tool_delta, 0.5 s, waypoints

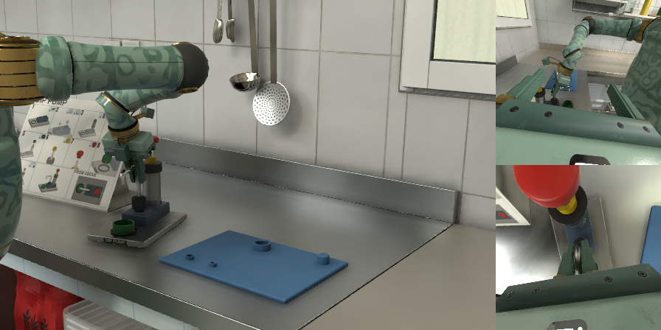R -259 410 1537, 14 92 37, 94 0 -34, 11. L -494 196 1589, 80 7 -60, -61 12 -79, 110. Base. Camera 546, 0 24 97, 100 -1 0

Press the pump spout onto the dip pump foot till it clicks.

R495500511500500500489 L500500500 B500500500
